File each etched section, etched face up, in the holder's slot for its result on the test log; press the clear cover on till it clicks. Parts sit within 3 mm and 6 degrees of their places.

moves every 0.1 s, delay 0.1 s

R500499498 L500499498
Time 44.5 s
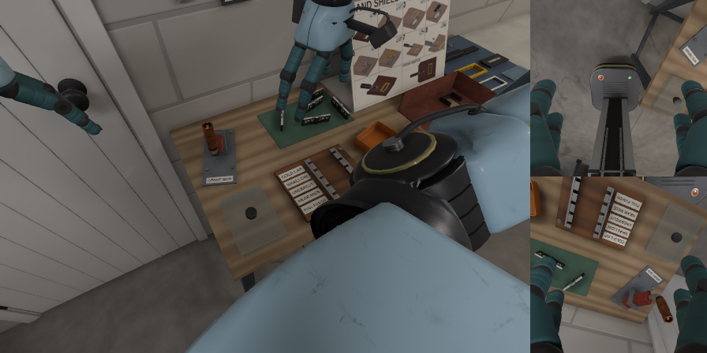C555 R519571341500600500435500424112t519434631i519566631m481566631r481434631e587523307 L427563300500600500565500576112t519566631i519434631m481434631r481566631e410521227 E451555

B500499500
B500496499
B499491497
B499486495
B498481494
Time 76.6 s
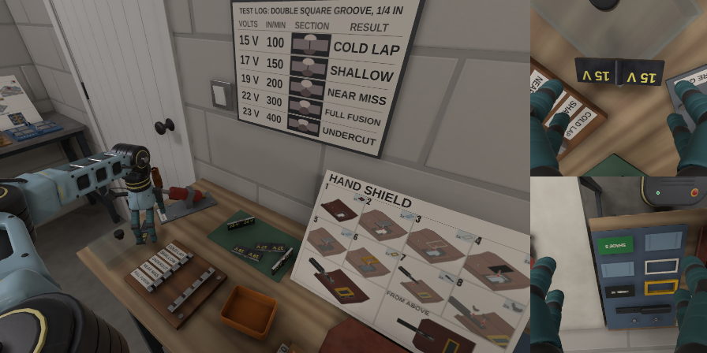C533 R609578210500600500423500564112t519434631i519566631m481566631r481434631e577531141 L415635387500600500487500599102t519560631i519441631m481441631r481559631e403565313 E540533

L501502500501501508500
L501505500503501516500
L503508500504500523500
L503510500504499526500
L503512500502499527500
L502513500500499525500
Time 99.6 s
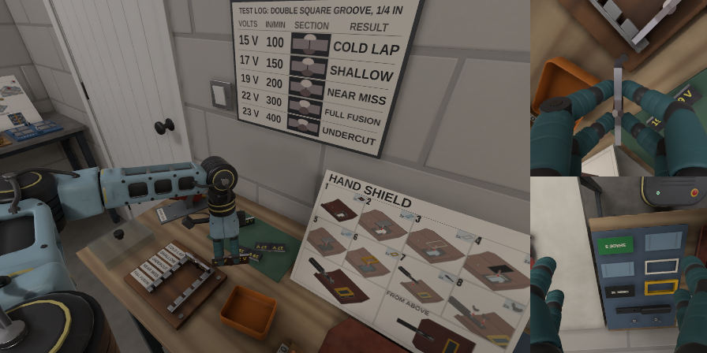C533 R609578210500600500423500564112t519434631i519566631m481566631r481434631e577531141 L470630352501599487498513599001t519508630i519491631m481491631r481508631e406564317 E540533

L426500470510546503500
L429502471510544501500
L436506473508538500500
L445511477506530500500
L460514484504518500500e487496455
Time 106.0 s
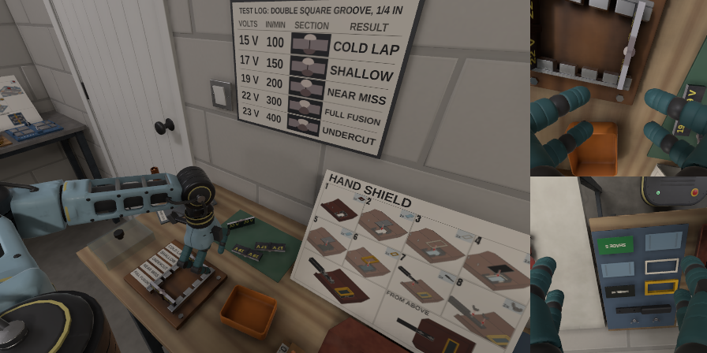C533 R609578210500600500423500564112t519434631i519566631m481566631r481434631e577532141 L466633355499600500537501593038t519526611i519472613m481472613r481528614e405564315 E540533

L538500521501492500500i500500499m500500499r500500499
L538501520501492500500t500497499i500504499m500504499r500496499
L538501520501492500500t500499500i500501500m500501500r500499500e533501527
L539500520501493499500t500501500i500501499m500501499r500499499e535499525
L538500520501492499500
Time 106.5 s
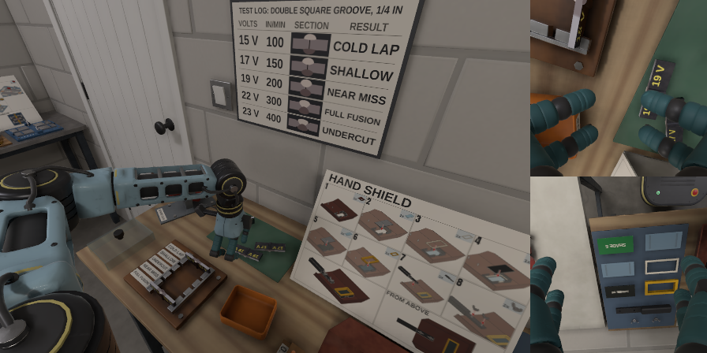C533 R609578210500600500423500564112t519434631i519566631m481566631r481434631e577531141 L481634364499600499527501596034t519525610i519474611m481474611r481526611e418565327 E540533

L538502520501492499500t500501500
L537506520501492500500
L536511519501492500500
L535516518501493500500
L531520516501494500500
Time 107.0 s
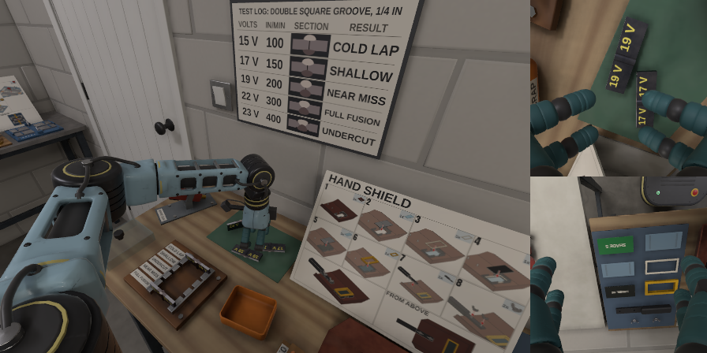C533 R608579210500600500423500564112t519434631i519566631m481566631r481434631e577532141 L495636372499600499516501599035t519526610i519474611m481474611r481526611e433566335 E540533

L527522514
L520521511
L515517508
L508511504501500499500
hold
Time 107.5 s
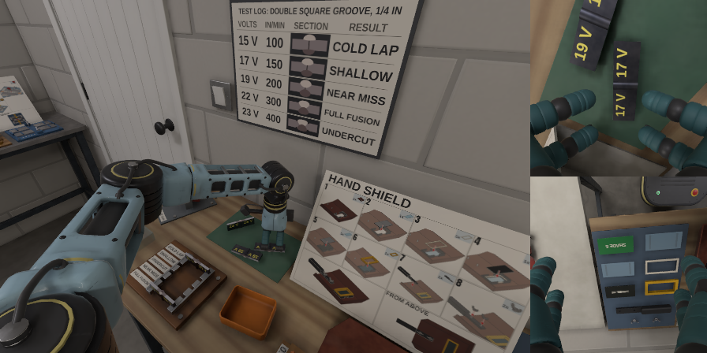C533 R608579210500600500423500564112t519434631i519566631m481566631r481434631e576532141 L505644377499600499512501599035t519526610i519474611m481474611r481526611e443570337 E540533

hold
hold
hold
L500506501500501500500
L500512502
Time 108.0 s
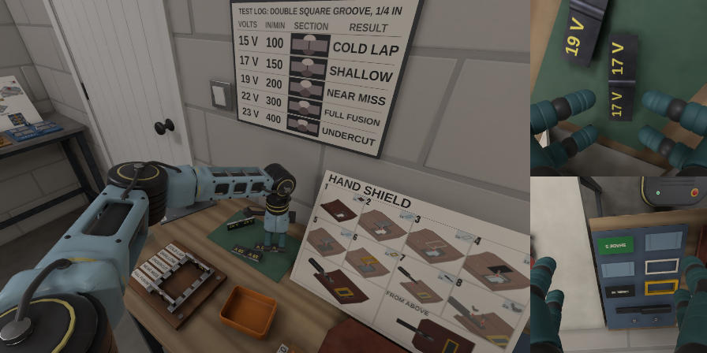C533 R608579210500600500423500564112t519434631i519566631m481566631r481434631e576532141 L506645377500600500512500599035t519526610i519474611m481474611r481526611e444570337 E540533

L500517502
L499518501
L499516500
L500513499
L500508499
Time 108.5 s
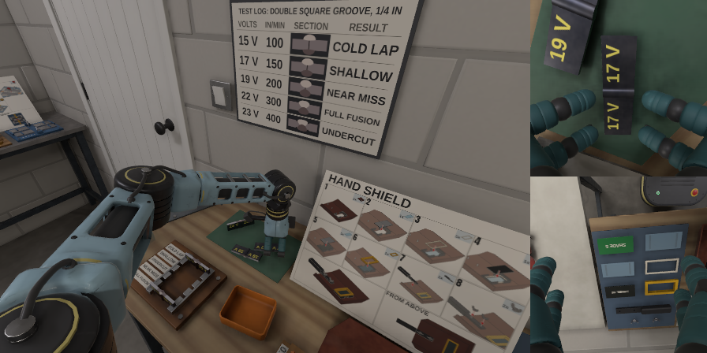C533 R608579210500600500423500564112t519434631i519566631m481566631r481434631e576532141 L506652378500600500513500599035t519526610i519474611m481474611r481526611e446573337 E540533

hold
L499501500
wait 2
L499501499500501499500t500496499i500503499m500503499r500497499
L499502499
Li500503499m500503499r500497499
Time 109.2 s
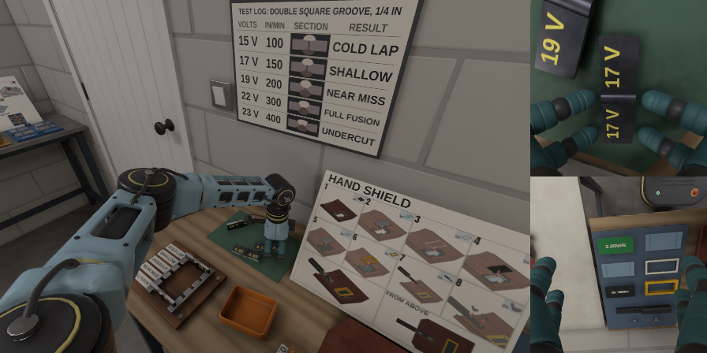C533 R608579210500600500423500564112t519434631i519566631m481566631r481434631e576532141 L506653378500600500513500599032t519524610i519475610m481475610r481525610e446573337 E540533

Lt500495500i500505499m500505499r500494499
Lt500495500i500505500m500506500
Lt500495500i500505500m500505500r500495500
Lt500501500m500501500
Lt500499499i500503498m500502498r500498498
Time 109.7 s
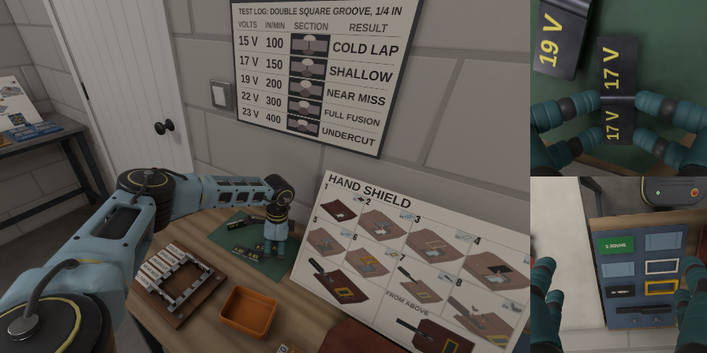C533 R608579210500600500423500564112t519434631i519566631m481566631r481434631e576532141 L506653378501600500514500599023t519519610i519480610m481480610r481519610e446573337 E540533

Lt500497498i500505497m500505497r500495497
Lt500495497i500506496m500507496r500493496
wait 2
L499498499
L499495500
L499489500
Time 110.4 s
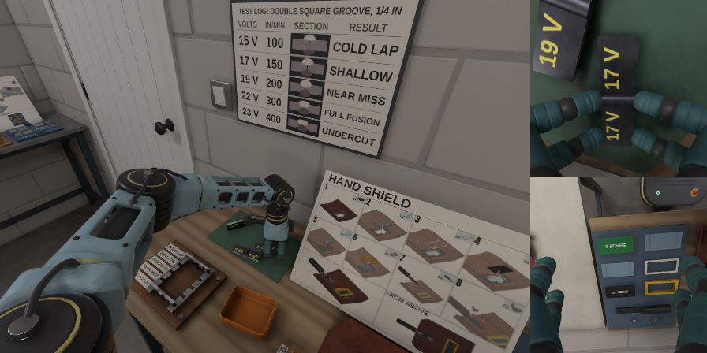C533 R608579210500600500423500564112t519434631i519566631m481566631r481434631e576532141 L506654378501600500514500599021t519518608i519481608m481481609r481518609e446573337 E540533

L499480500
L497469499
L491460500501499500500
L475463502500490501500e477482497
L459472505500480501500
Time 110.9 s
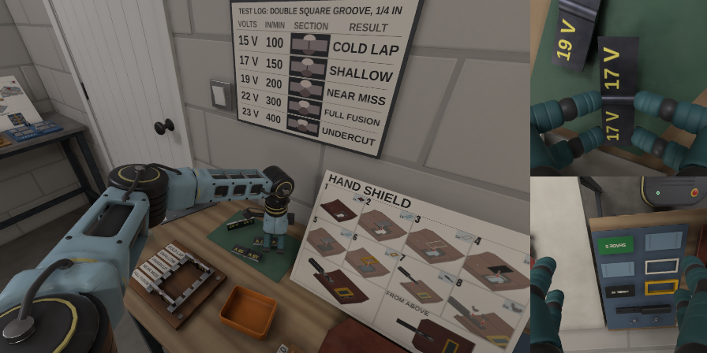C533 R608579210500600500423500564112t519434631i519566631m481566631r481434631e576532141 L504644378501600501513499599021t519518608i519481608m481481609r481518609e441569337 E540533

L445484507499470500500
L439492508500465500500
L436497508500463500500
L436499508500462501500
L436499508499462501500
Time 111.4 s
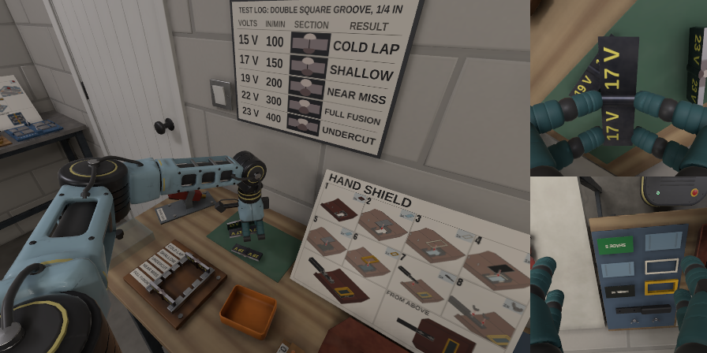C533 R608578210500600500423500564112t519434631i519566631m481566631r481434631e577532141 L483638381501600501473499596021t519518608i519481608m481481609r481518609e425566331 E540533

L436499508499462500500
L436499508500462500500
L436499508500462500500
L436499508500462501500
L436499508500462501500
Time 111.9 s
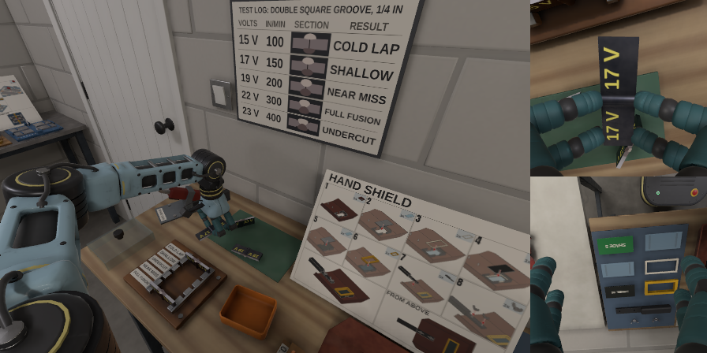C533 R609578210500600500423500564112t519434631i519566631m481566631r481434631e577532141 L458638385501600501428500570021t519518608i519481608m481481609r481518609e413565323 E540533

L436499508500463501500
L436499508500463500500
L436499508500462500500
L437499507500462500500
L438499507500463501500
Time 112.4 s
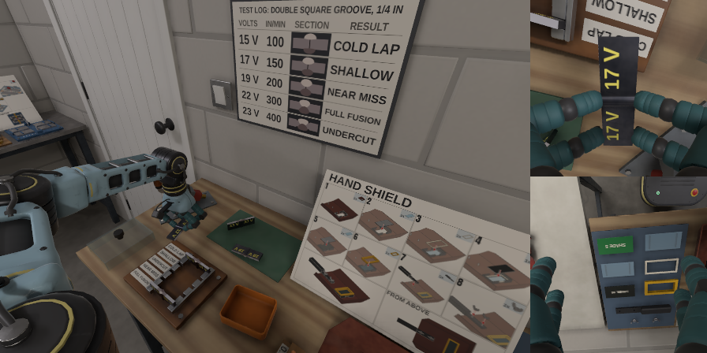C533 R609578210500600500423500564112t519434631i519566631m481566631r481434631e577532141 L433638388500600500403500525021t519518608i519481608m481481609r481518609e407564318 E540533

L441500507500466501500
L447504506500475501500
L455508505500484501500
L465512504
L475513502
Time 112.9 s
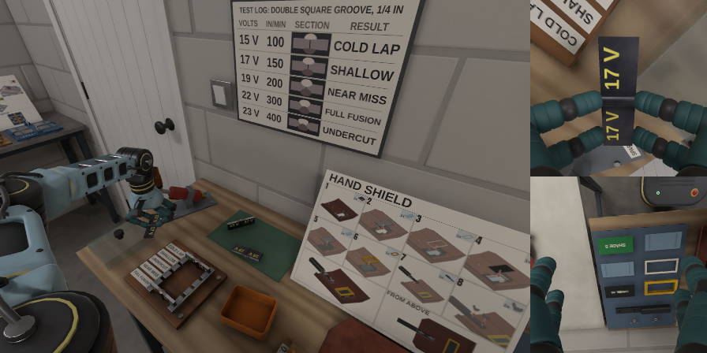C533 R609578210500600500423500564112t519434631i519566631m481566631r481434631e577532141 L412640391500600500401500487021t519518608i519481608m481481609r481518609e407565318 E540533

L486509501
L493504500
hold
hold
hold
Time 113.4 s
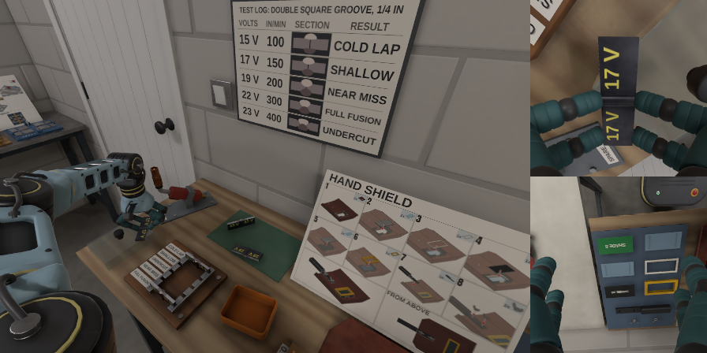C533 R609578210500600500423500564112t519434631i519566631m481566631r481434631e577532141 L407643392499600500401499486021t519518608i519481608m481481609r481518609e408565319 E540533

hold
hold
hold
L501498498
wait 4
L501502499500499499500
L501505498
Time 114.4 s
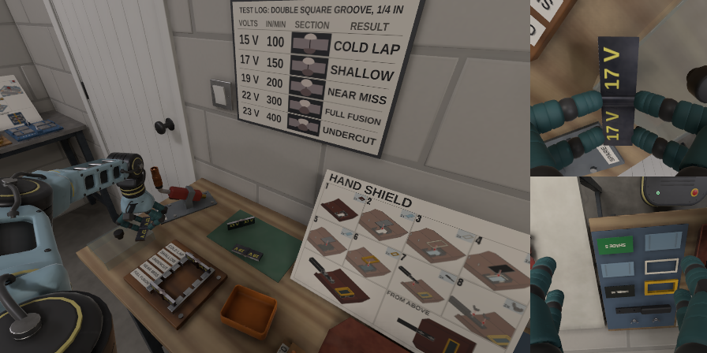C533 R609578210500600500423500564112t519434631i519566631m481566631r481434631e577532141 L407643392499600500401499486021t519518608i519481608m481481609r481518609e408565318 E540533

L501506498
L500505498
L500503499
hold
hold
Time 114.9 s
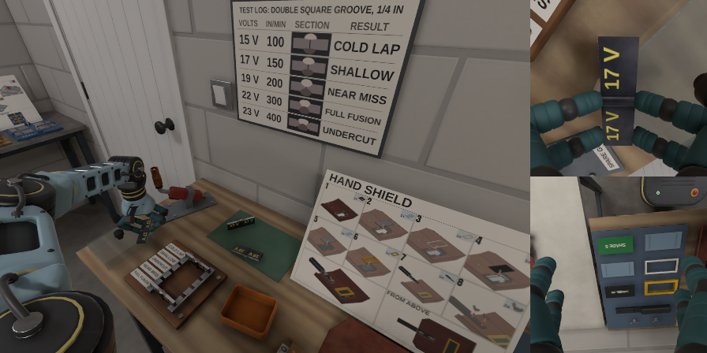C533 R609578210500600500423500564112t519434631i519566631m481566631r481434631e577532141 L407645391500600500401500485021t519518608i519481608m481481609r481518609e408566319 E540533

hold
Lt500498499i500503498m500503498r500497498
L500498499t500501500i500500501m500501500r500500501
Lt500502500i500498500m500498500r500502500
L500497499t500504500i500496500m500496500r500504500
L500493499t500504500i500496500m500496500r500504500
L500488499r500503500
L500481499r500503500
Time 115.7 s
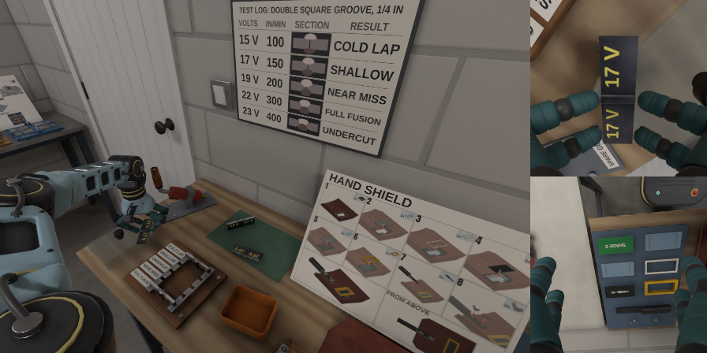C533 R609578210500600500423500564112t519434631i519566631m481566631r481434631e577532141 L407644391500600500401500485031t519523609i519476609m481477609r481523609e408565318 E540533

L500475499m500499500
L500470499t500501500
L500469498
L500473499
L500480499
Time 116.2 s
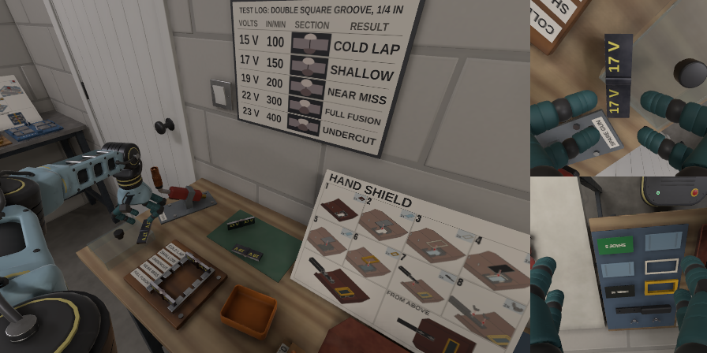C533 R609578210500600500423500564112t519434631i519566631m481566631r481434631e577532141 L407633391500600500401500485032t519524609i519476609m481476609r481525609e406564316 E540533

L500488499
hold
hold
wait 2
Lt500502503i500498503m500498503r500502503
Lt500511513i500489513m500489513r500510513
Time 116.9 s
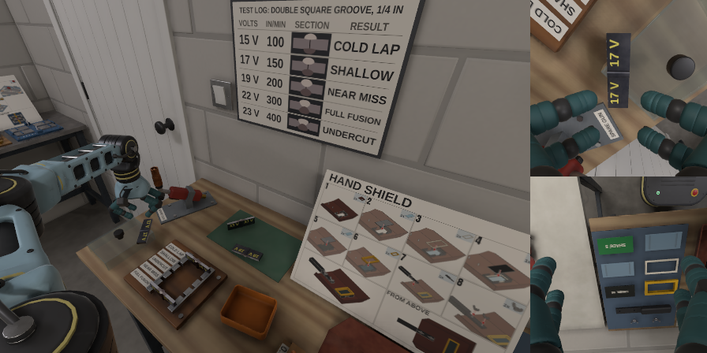C533 R609578210500600500423500564112t519434631i519566631m481566631r481434631e577532141 L407631391500600500401500485033t519525609i519476609m481476609r481525609e405563316 E540533

Lt500524520i500474520m500474520r500525520
Lt500532518i500465518m500465518r500535518
Lt500529509i500470510m500470510r500530510
Li500483504m500483504r500517504
Lt500508500i500491500m500491500r500509500
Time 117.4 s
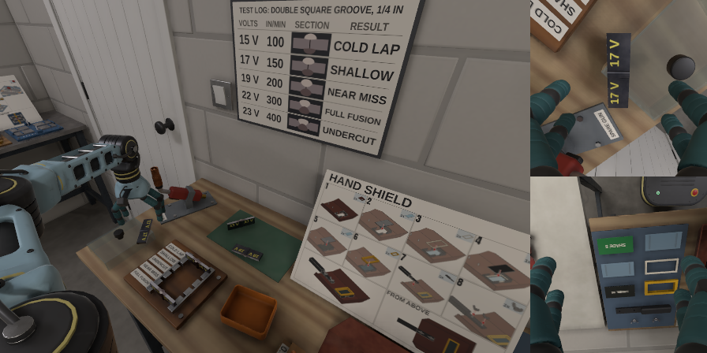C533 R609578210500600500423500564112t519434631i519566631m481566631r481434631e577532141 L407631391500600500401500485105t519561631i519440631m481440631r481560631e405563316 E540533

Li500496500m500496500r500504500
hold
L501499498500503500500t500495500i500505500m500505500r500495500
L504499497500508500500m500505500
L507499495500516500500t500495500m500505500r500495500
L508499495500525500500t500499500i500502500
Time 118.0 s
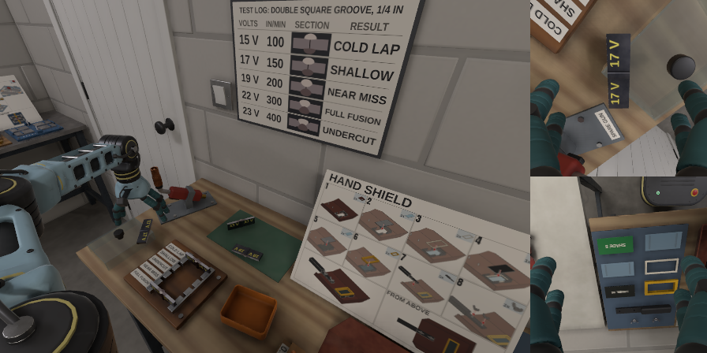C533 R609578210500600500423500564112t519434631i519566631m481566631r481434631e577532141 L408631391500600500401500490106t519561631i519439631m481438631r481561631e405563315 E540533

L507499495500532500500t500495501i500508502m500508502r500492502
L506500496500535500500t500498501i500503501m500503501r500497501
L505500496500536500500t500494501i500508502m500508502r500492502
L506500496500536500500t500501499i500497499m500498499r500503499
L506500496500537500500
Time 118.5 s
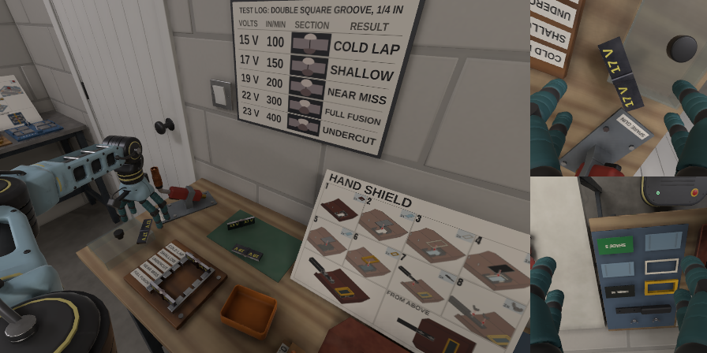C533 R609578210500600500423500564112t519434631i519566631m481566631r481434631e577532141 L410631390500600500405500532095t519556632i519445633m481445633r481555633e404563315 E540533

L506500496500537499500
L506501496500537499500
L505501496500536500500
L505502496500536500500
L505503497500536500500
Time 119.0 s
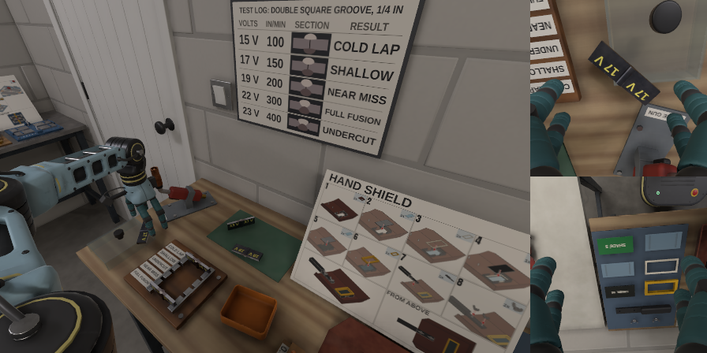C533 R609578210500600500423500564112t519434631i519566631m481566631r481434631e577532141 L413631389500600500433500574102t519559631i519441631m481441631r481559631e404563314 E540533

L504504497500536500500
L503504497501536500500
L503505498501532500500
L502506498500525500500
L501505498500516500500
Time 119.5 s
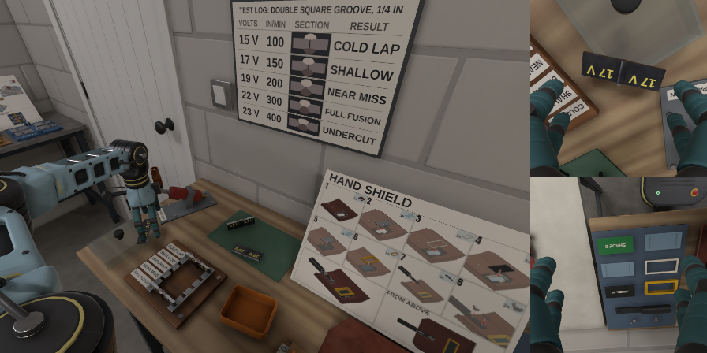C533 R609578210500600500423500564112t519434631i519566631m481566631r481434631e577532141 L414633388500600500474500597102t519559631i519441631m481441631r481559631e404563314 E540533

L501503498500509500500
L500501499
L500500499
hold
hold
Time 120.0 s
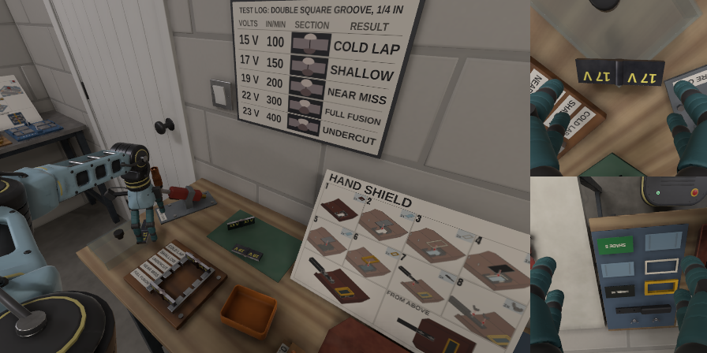C533 R609578210500600500423500564112t519434631i519566631m481566631r481434631e577532141 L414635388500600500485500599102t519559631i519441631m481441631r481559631e404563314 E540533

L501502500501500508500
L502505501502499516500
L504509501503499523500
L504511501503499526500
L503513500502499527500
L502513500500499526500
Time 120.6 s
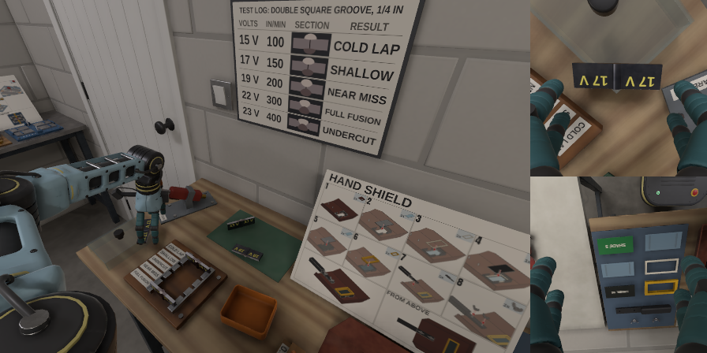C533 R609578210500600500423500564112t519434631i519566631m481566631r481434631e577532141 L415638388477597502485494599102t519559631i519441631m481441631r481559631e407564317 E540533

L501512500499499519500
L501510500
L500507499
L500505498
hold
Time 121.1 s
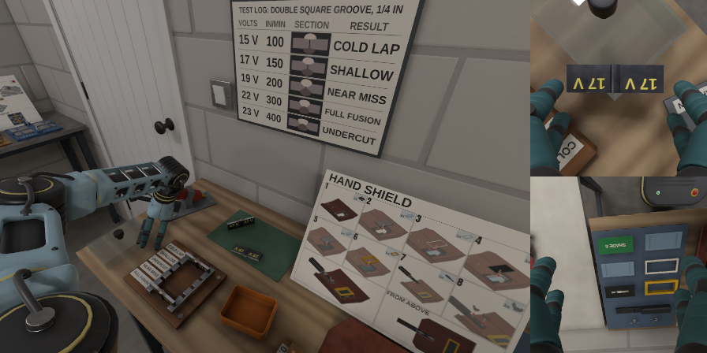C533 R609578210500600500423500564112t519434631i519566631m481566631r481434631e577532141 L415642388458591501485492599102t519559631i519441631m481441631r481559631e411567321 E540533

hold
hold
L501500498t500495500i500505500m500505500r500495500
L501501497501499501500i500510500m500509500r500490500
Lt500495500m500505500
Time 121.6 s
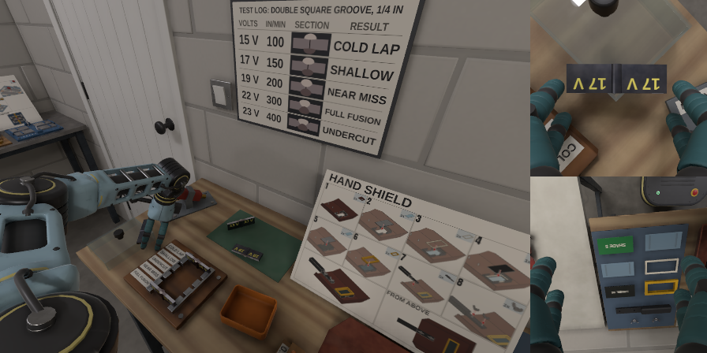C533 R609578210500600500423500564112t519434631i519566631m481566631r481434631e577532141 L415643388458591501485492599094t519555631i519445632m481446632r481555631e411567321 E540533

Lt500495500i500504499m500503499r500496499
L499500499500500500500t500497500i500499500m500500499r500501500
L499499499t500496501i500505501m500505501r500496501
Lt500494501i500512501m500510501r500490501
Lt500492501i500516501m500514501r500486501
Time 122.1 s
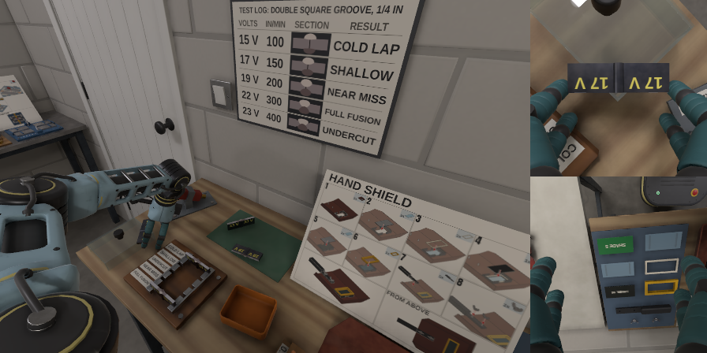C533 R609578210500600500423500564112t519434631i519566631m481566631r481434631e577532141 L415643388457590501485492599086t519551631i519449631m481452632r481547632e411567321 E540533

hold
Lt500489500i500517500m500510499r500490499
Lt500490500i500515500m500504499r500496499
Lt500492501i500511501m500498500r500501500
L500498499499500500500t500494500i500509500m500494500r500506500
L500497499498500500500t500496500i500507500m500493500r500507500
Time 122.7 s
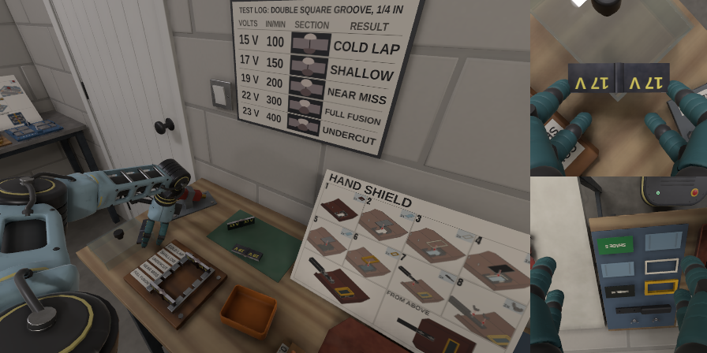C533 R609578210500600500423500564112t519434631i519566631m481566631r481434631e577532141 L415643388457590501485492599085t519551631i519449631m481463632r481536632e411567321 E540533

L499494499496500499500i500506501m500493500r500507500
L499493499495500499500t500497501i500506501r500505500
L497491499495500499500i500505501m500496500r500504500
L497490498496500500500m500497500r500503500
L495490498497500500500i500508501m500499500r500500499
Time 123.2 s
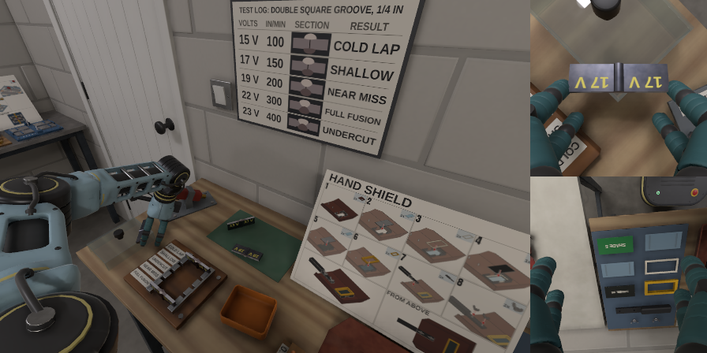C533 R609578210500600500423500564112t519434631i519566631m481566631r481434631e577532141 L414641388458591496485498599086t519551631i519449631m481455632r481544632e412567322 E540533

L495490498499500499500t500493500i500513500m500506500r500494500
L495491498500500494500t500489500i500518500m500512500r500488500
L496492499502500488500i500518500
L497493498502500482500t500491501i500513501m500503500r500497500
L496492498503500478500t500494501i500510501m500496500r500504500
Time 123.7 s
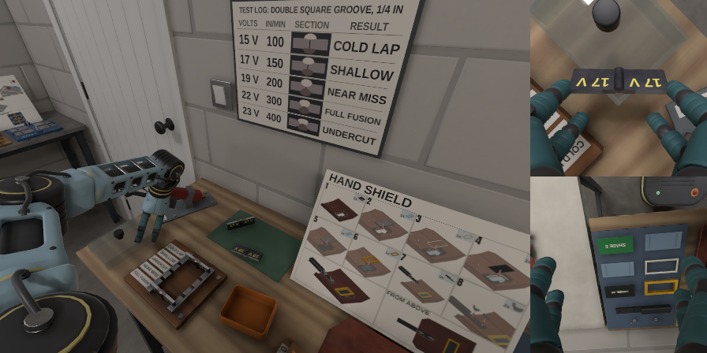C533 R609578210500600500423500564112t519434631i519566631m481566631r481434631e577532141 L413638388465593495485500599085t518551631i519450631m481464632r481535632e409565320 E540533

L496492498503500476500t500495501i500508501m500493500r500507500
L496492499504500475500t500496501i500507501m500493500r500507500
L496493499504500475500i500506501m500494500r500506500
L495493498504500475500t500497500i500505500
L495494498504500475500m500496499r500504499
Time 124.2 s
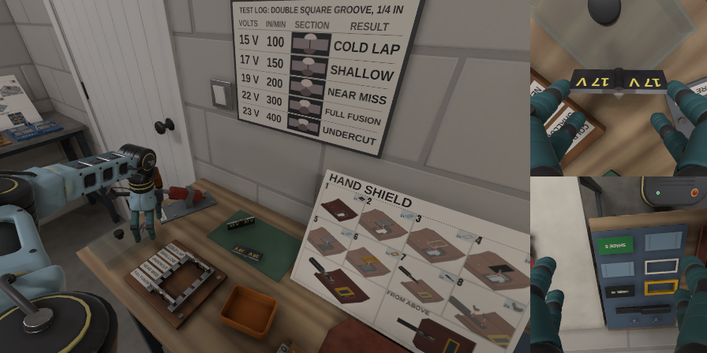C533 R609578210500600500423500564112t519434631i519566631m481566631r481434631e577532141 L412636387496600499485500599086t518551631i519449631m481456632r481543632e404562314 E540533

L494494498504500475500t500494501i500511501m500503500r500497500
L494495498504500474500t500491501i500515501m500508500r500492500
L494495498504499474500t500493501i500512501m500506501r500494501
L494496499504499474500t500494500i500509500m500501500r500499500
L494497499504499475500t500496501i500508501m500497500r500503500
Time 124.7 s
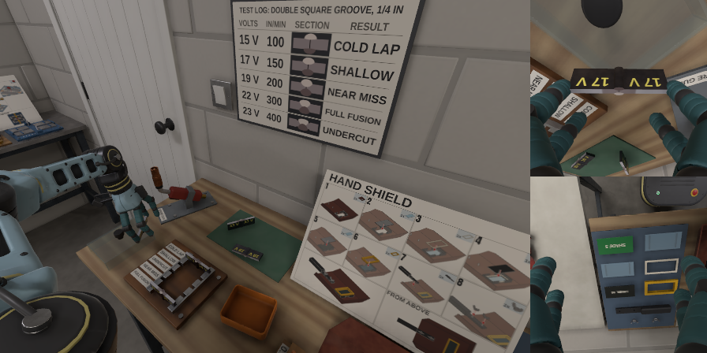C533 R609578210500600500423500564112t519434631i519566631m481566631r481434631e577532141 L411634387531595504485501599085t519551631i519449631m481460632r481539632e402562311 E540533

L493498498504500475500t500496500i500506500m500495499r500505499
L493498498504500476500t500497501i500506501m500495500r500505500
L495499499503500483500t500497500i500505501m500496500r500504500
L497500500m500497500r500503500
L499501500t500496500i500508501m500501500r500499500
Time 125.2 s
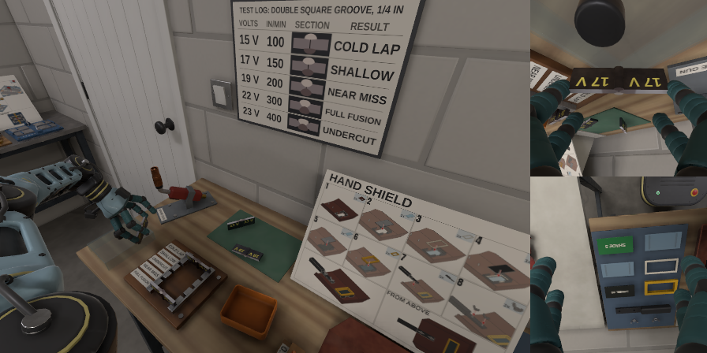C533 R609578210500600500423500564112t519434631i519566631m481566631r481434631e577532141 L409634387558581508485501599086t519551631i519449631m481455632r481544632e405565315 E540533

L500501499501500499500t500492501i500514501m500507500r500493500
L499501499t500490501i500518501m500511500r500489500
L497501499t500492501i500515501m500507500r500493500
Lt500494501i500511501m500501500r500499500
Lt500495500i500509500m500495500r500505500
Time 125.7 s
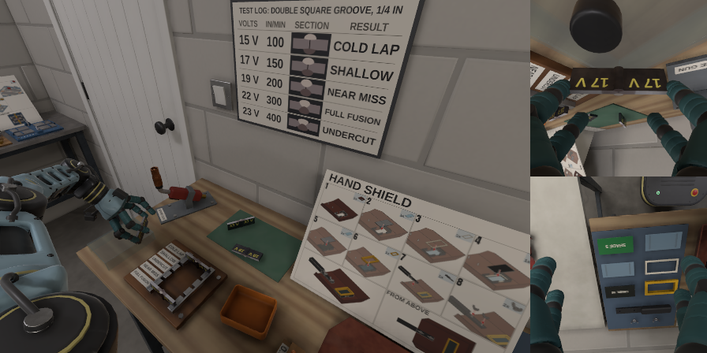C533 R609578210500600500423500564112t519434631i519566631m481566631r481434631e577532141 L408634387559580509485500599085t518550631i519449631m481463632r481537632e405566316 E540533

Lt500496500i500507500m500493500r500507500
Lt500497501i500506501m500494500r500506500
Lt500497501i500506501m500495500r500505500
Lt500498501i500505501r500504500
L501500499t500497500i500507501m500499500r500501500
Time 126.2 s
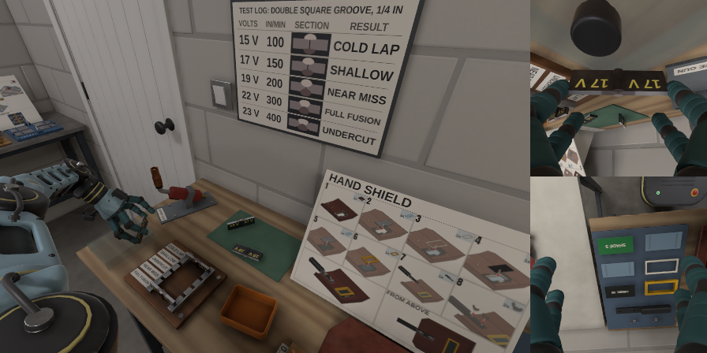C533 R609578210500600500423500564112t519434631i519566631m481566631r481434631e577532141 L408634387559580509485500599086t518551631i519448631m481455632r481544632e405566316 E540533

L502501499t500494500i500513501m500505500r500495500
Lt500490501i500519501m500511500r500489500
L503501500t500490501m500511500r500489500
Lt501492501i500514501m500504500r500496500
Lt501494501i500510501m500497500r500503500
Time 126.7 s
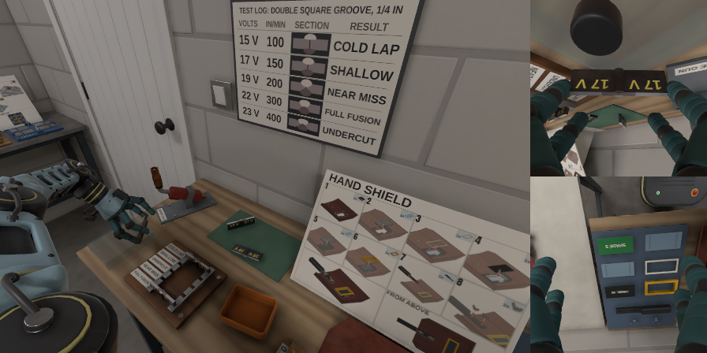C533 R609578210500600500423500564112t519434631i519566631m481566631r481434631e577532141 L409635387559580509485500599085t518551631i519450631m481464632r481536632e405566316 E540533

Lt500495501i500508501m500493500r500507500
Lt500496501i500507501m500493500r500507500
L500500499t500497500i500506500m500494499r500506499
Lm500495499r500505499
Lm500497500r500502500
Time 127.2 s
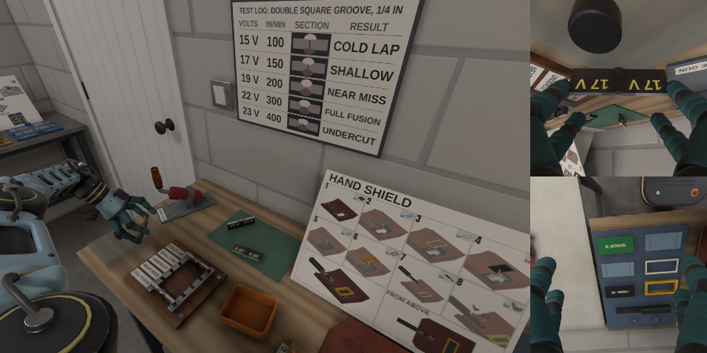C533 R609578210500600500423500564112t519434631i519566631m481566631r481434631e577532141 L409635387559580509485500599086t518551631i519449631m481456632r481543632e405566316 E540533

Lt500497500i500505500m500499500
Lt500499500i500502500m500501500r500499500
Lt500501500i500499500m500501500r500499500
L500501499t500503500i500497500m500498500r500502500
Lt500505500i500495500m500495500r500505500
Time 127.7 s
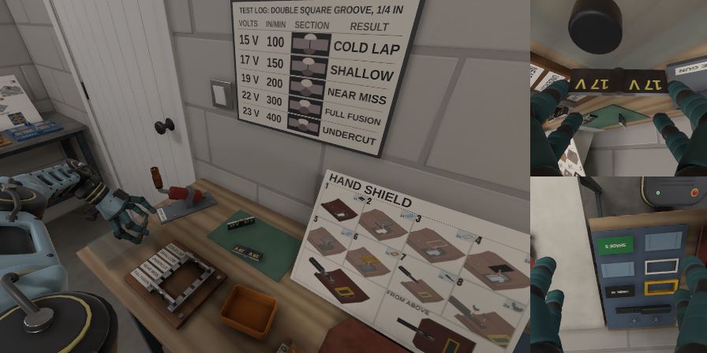C533 R609578210500600500423500564112t519434631i519566631m481566631r481434631e577532141 L409635387559580509485500599088t518552631i519448630m481455631r481544631e405566316 E540533

Lt500509500i500491500m500487500r500514500
L501499499t500505501i500495501m500488500r500513500
Lt500502500
hold
hold
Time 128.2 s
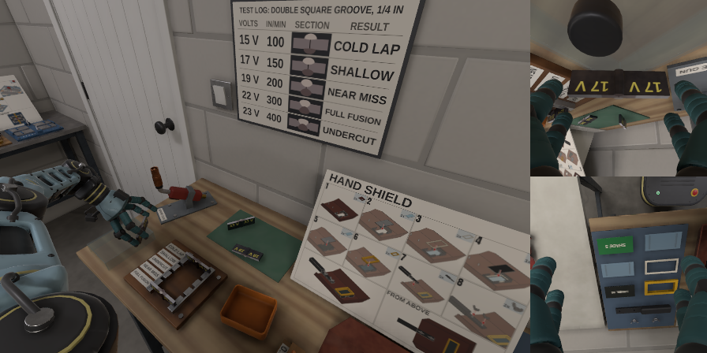C533 R609578210500600500423500564112t519434631i519566631m481566631r481434631e577532141 L409635387559580509485500599102t518559631i519441631m481442632r481558632e405566316 E540533

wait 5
L500497499
L500495499
L501490499499500502500
L502486499499500506500
L503483499498500514500
